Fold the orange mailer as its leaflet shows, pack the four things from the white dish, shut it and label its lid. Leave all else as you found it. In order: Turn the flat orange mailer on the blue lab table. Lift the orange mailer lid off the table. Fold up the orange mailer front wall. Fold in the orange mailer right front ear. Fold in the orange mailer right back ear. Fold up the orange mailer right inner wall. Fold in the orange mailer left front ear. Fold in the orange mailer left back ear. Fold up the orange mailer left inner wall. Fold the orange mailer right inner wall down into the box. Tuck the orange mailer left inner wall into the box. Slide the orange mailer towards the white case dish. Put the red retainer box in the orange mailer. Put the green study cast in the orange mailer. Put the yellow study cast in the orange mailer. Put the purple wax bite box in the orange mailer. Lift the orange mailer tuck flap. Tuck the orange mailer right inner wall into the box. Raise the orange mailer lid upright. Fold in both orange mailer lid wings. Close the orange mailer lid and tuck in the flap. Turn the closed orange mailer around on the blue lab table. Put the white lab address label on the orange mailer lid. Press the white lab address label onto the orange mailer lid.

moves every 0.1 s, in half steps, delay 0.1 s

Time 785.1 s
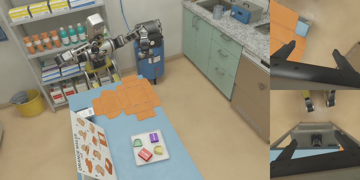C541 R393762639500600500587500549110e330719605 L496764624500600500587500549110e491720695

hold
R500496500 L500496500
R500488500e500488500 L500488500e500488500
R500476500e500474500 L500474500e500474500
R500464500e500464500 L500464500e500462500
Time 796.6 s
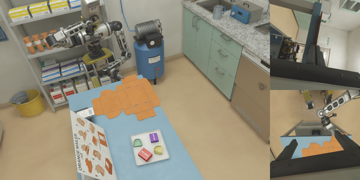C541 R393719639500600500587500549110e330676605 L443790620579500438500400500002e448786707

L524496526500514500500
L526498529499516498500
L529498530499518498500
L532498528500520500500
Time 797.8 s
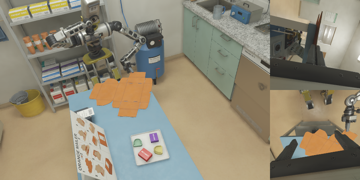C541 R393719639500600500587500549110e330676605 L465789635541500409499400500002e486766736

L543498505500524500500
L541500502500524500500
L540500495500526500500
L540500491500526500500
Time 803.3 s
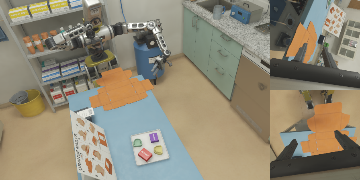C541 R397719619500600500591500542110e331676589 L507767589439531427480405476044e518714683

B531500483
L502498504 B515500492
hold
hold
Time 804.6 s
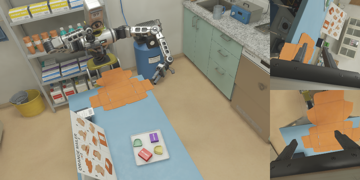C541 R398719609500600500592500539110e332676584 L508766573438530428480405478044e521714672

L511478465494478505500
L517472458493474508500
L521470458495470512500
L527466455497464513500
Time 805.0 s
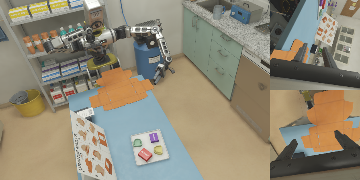C541 R398719609500600500592500539110e332676584 L510761565449524417489403479044e522714672

L530466458498460514500
L532468461502460517500
L535472467505458520500
L534476474509458522500
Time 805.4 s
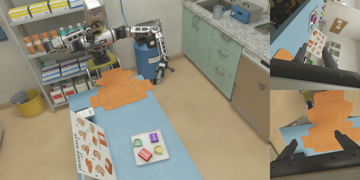C541 R398719609500600500592500539110e332676584 L516755557470519407504402478044e522714673

L530482485514460524500
L526484494519462524500
L517490503523464524500
L505496513528468524500e504500512
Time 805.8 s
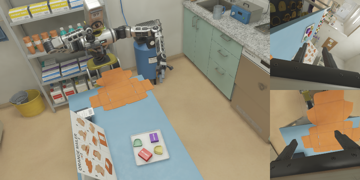C541 R398719609500600500592500539110e332676584 L522750553495526404528408473044e522715675

L490500525532474524500e502500513
L476504537537482524500e502496513
L463504546541488524500e502494513
L450506557543496523500e501492511
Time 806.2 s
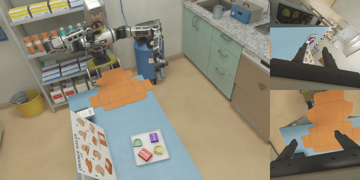C541 R398719609500600500592500539110e332676584 L521750558506548413550423461044e522715678

L440506567544502520500e501492511
L434502574545506518500e501490511
L431496580544512516500e500492504
L431492585542516512500e501494511
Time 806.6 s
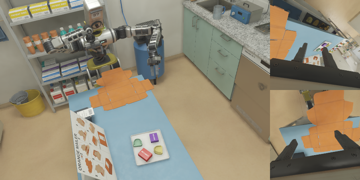C541 R398719609500600500592500539110e332676584 L508750572497574433560448440044e523713680

L434492587541520510500e501498506
L442488588538522508500
L448486587535522507500
L457484583531520504500
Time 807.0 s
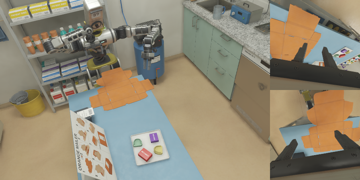C541 R398719609500600500592500539110e332676584 L493748593482591462552476418044e523711682

L466484574528520502500
L473486565523520502500
L481486555519516502500e500504500
L487490545516512501500
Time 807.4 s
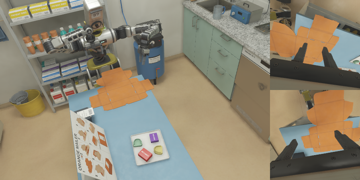C541 R398719609500600500592500539110e332676584 L485744609476596483539493408044e523711684

L491494531512510501500
L496494518506506499500
hold
hold
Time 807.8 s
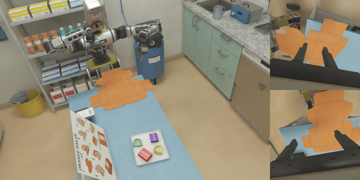C541 R398719609500600500592500539110e332676584 L484743615476597491533500406044e523710684

L500502500
hold
hold
hold
R512518483500458500470
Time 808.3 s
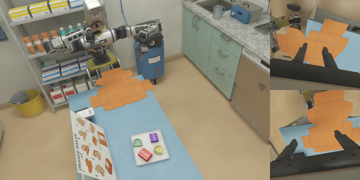C541 R398719609500600500592500539110e332676584 L484743615476597491533500406044e523711684

R522536464500414500500
R529544456500398500500
R527542457500396500500e525552474
R528542459500396500500e522550477
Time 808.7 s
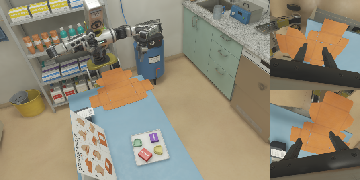C541 R404727601500600500546500589080e337687577 L484743615476597491534500406044e523711684

R527542457500396500500e521548480
R527542457500396500500e520546483
R526542458499396498500e518546486
R526542458499396498500e517542489 L500500500
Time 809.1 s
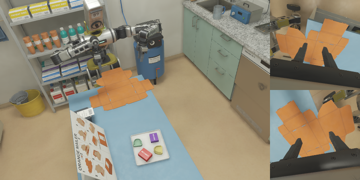C541 R409735593500600501481499598080e341695574 L484743615476597491534500406044e523710684

R527542457499396498500
R527542457497396499500
R527542457498396501500
R527540457500396500500
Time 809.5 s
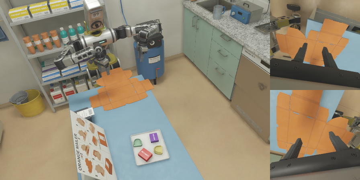C541 R415744583500600500418500557080e345704572 L484743615476597491534500406044e523710684

R527542457500396500500e517524498
R527542457499396498500e515518499
R525538460499404498500
R515524477499440498500
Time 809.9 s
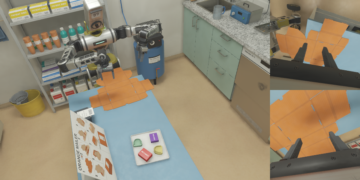C541 R421754573500600500403500476080e350711571 L484743615476597491534500406044e523710684

R505508493500476500500
hold
R500498500
R502502499 L497504504503498505500
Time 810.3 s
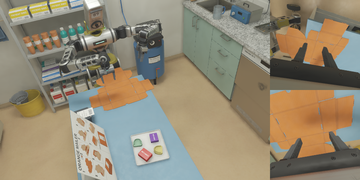C541 R422755572500600500406500466080e351712571 L484743615476597491533500406044e523710684

R506512499 L484520522516484523500
R511524499 L471540540528470542500
R513528498 L465548547533462551500
R513528498 L465548549534462554500
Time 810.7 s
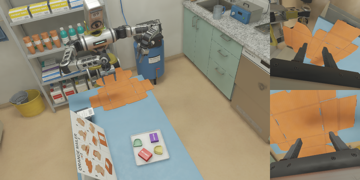C541 R424759572500600500406500466080e352713571 L480749620457590499545521413044e523713688

R513530498 L464544548534462554500
R513530498 L465544547534462554500
R512528496 L466544544533462553500
R512528496 L468542543535462552500
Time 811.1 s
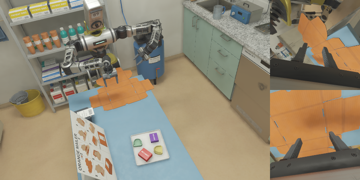C541 R427766571500600500406500466080e355717571 L471760632421561502549565442044e522718703

R513528498499502498500 L469542540536462553500
R513528498 L471542540534462554500
R513530495 L473542539533462553500
R512530496 L476542537533462551500
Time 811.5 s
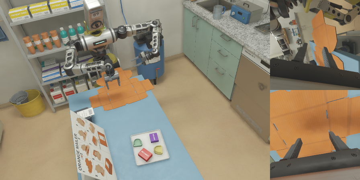C541 R429772570500600500406500467080e357720572 L465769641404527488529592475044e520719710

R510530497 L482552527529466544500
R506532499 L488562517523474536500
R503534501 L495572507518482527500
R500534500 L498574501514486520500
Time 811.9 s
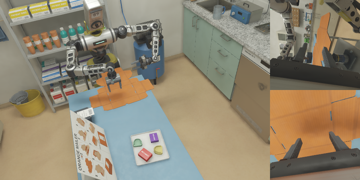C541 R431778570500600500406500467080e358723572 L462780645404505472506600495044e520722709

R500520500 L499548498507492510500
R500506500
R500500500
L500500500
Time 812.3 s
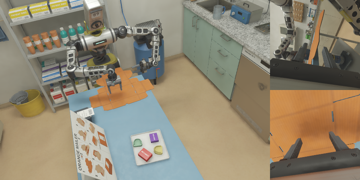C541 R431782570500600500406500467080e358725573 L462788645406500467500600500044e520729704

R500504500 L496502497
R500522500 L467508488
R500542500e504512503 L437512478e502522472
R500544500 L429510475e502522468
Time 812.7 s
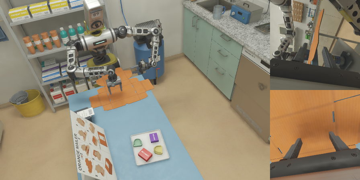C541 R431786570500600500406500467080e359727573 L455789642405500467500600500044e520731701

R500532500 L436504476500500500500
R500526500 L440500479
R500528500 L445500481
R500530500 L467500488
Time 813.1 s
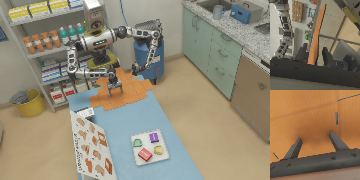C541 R431790570500600499406500467080e359728573 L442790638405500468500600500044e520736695

L490500494
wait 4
L503502496
hold
hold
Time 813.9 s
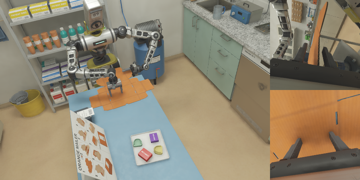C541 R431790570500600500406500467080e359728573 L440790637405500467500600500044e520736695

hold
L503500496500500500460
L503500496500500500460
L503500496500500500460
L501502497501500502485
hold
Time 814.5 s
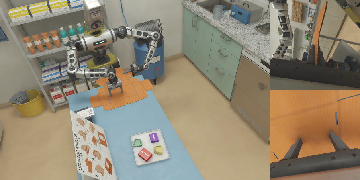C541 R431790570500600500406500467080e359728573 L440790637405500467500600499002e520736695

hold
R500530500503500501500 L503486496505500502500
R500530500505500502500 L503460492513500504500
R500530500506500504500 L506442486519500506500
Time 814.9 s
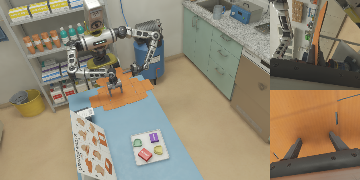C541 R431790570500600500406500467080e359729573 L440788637405500467499600503002e520734696

R500530500506500504500 L509438478517500507500
R498530501508498503500 L510438470514498506500
R499530503508498503500 L510440461514498506500
R497530504509498504500 L512444453514498506500
